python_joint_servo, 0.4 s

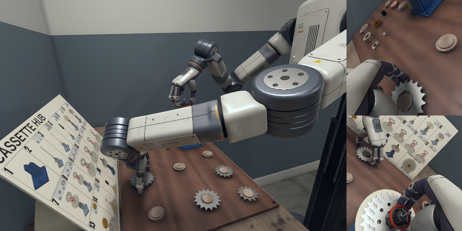R joints 45 12 -45 107 29 -92 27, 540 14 1009, 1 1 -100, 87 49 2, 38, tips 14 19 124, 24 71 126, 7 72 125, -10 41 62, -22 40 56. L joints 62 30 -67 38 108 -71 -88, 654 256 846, 1 -2 -100, -15 99 -2, 85, tips 15 3 124, 23 -97 125, 7 -97 125, -10 -41 66, -21 -39 60. Torso joints 755. Base. Camera 488 693 1210, 13 -93 -34, -99 -13 -5
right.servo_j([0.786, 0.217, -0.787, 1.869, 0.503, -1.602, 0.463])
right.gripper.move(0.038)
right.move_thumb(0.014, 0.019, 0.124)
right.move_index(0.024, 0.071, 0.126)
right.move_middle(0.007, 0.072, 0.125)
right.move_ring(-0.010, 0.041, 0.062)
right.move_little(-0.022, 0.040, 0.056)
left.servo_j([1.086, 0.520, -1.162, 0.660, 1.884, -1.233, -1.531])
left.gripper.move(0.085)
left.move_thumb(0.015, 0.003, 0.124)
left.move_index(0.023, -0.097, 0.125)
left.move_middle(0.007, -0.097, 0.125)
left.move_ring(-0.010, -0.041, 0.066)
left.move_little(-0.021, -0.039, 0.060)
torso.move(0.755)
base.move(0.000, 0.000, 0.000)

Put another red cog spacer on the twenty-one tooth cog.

right.servo_j([0.763, 0.223, -0.794, 1.861, 0.492, -1.573, 0.460])
right.gripper.move(0.023)
right.move_thumb(0.014, 0.024, 0.124)
right.move_index(0.023, 0.070, 0.125)
right.move_middle(0.007, 0.069, 0.125)
right.move_ring(-0.010, 0.042, 0.061)
right.move_little(-0.021, 0.040, 0.056)
left.gripper.move(0.086)
left.move_thumb(0.015, 0.004, 0.124)
left.move_little(-0.021, -0.039, 0.059)
